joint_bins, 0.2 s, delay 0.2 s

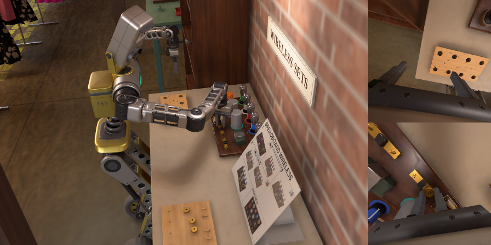R joints 79 18 -86 81 -100 89 0, 480 -46 56, -1 0 -100, -89 45 1, 23. L joints 107 93 -90 128 -80 103 -143, 290 370 192, 0 0 -100, 0 -100 0, 110. Torso joints 375. Base. Camera 242 -1636 1216, 3 82 -58, 99 -9 -7

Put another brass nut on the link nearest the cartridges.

130 128 129 129 129 130 128 78 128 128 128 128 128 128 128 255 128 128 128 128
